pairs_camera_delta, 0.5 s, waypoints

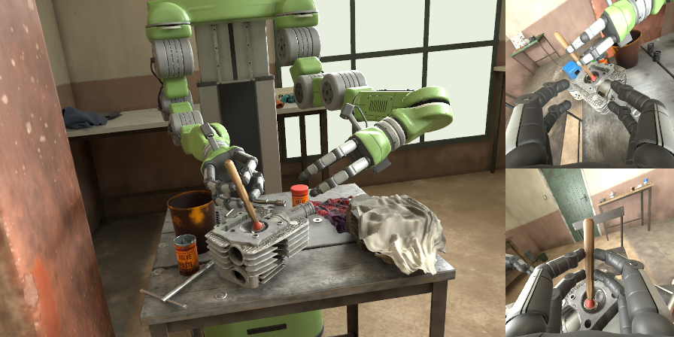R -20 39 658, 32 40 -86, -89 44 -12, 7, tips 19 -12 146, 18 11 146, -18 11 145, -18 -12 145. L 113 23 697, -85 52 -8, 0 14 99, 60, tips 19 38 147, 18 -38 147, -18 -38 146, -18 38 146. Base. Camera 398, -9 -95 -29

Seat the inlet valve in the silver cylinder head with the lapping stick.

R: position x=+1 y=+4 z=+2 rotation rx=-0.1 ry=+0.2 rz=-0.7 grip=-7 thumb thumb_x=+0 thumb_y=+26 thumb_z=-15 index index_x=-1 index_y=-36 index_z=-24 middle middle_x=-1 middle_y=-34 middle_z=-21 ring ring_x=-1 ring_y=+35 ring_z=-21 | L: position x=+0 y=+0 z=+0 grip=+1 thumb thumb_x=+0 thumb_y=+0 thumb_z=+0 index index_x=+0 index_y=+0 index_z=+0 middle middle_x=+0 middle_y=+0 middle_z=+0 ring ring_x=+0 ring_y=+0 ring_z=+0 | base forward=+0 left=+0 turn_left=+0.0
